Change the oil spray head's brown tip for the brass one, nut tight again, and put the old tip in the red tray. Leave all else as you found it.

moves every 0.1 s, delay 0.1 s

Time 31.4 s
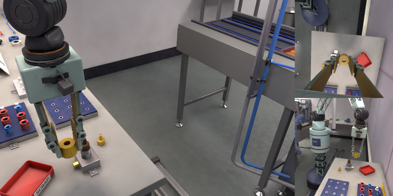C532 R449618375501600501411501454039e530447363

R495545486499533501500
R498544493499522501500
R499536498499512502500
R500526500
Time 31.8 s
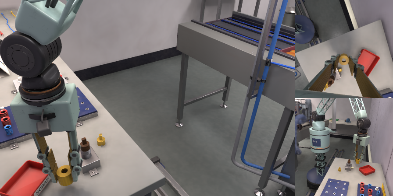C532 R447637370501600500400501495039e519458360

R501517501500501501500
R501512500
R500508500
hold
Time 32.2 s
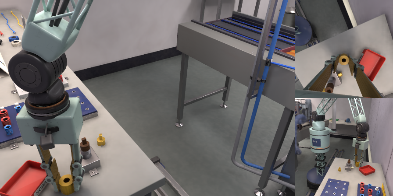C532 R447644370500600500400500497039e515464361

hold
R500502500500500500517
hold
hold
hold
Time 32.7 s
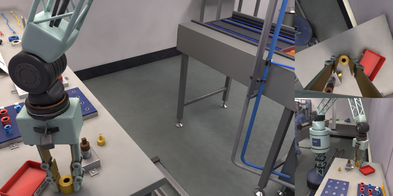C532 R447644370500600500400500497040e515464361

hold
hold
R500497500
R500489500
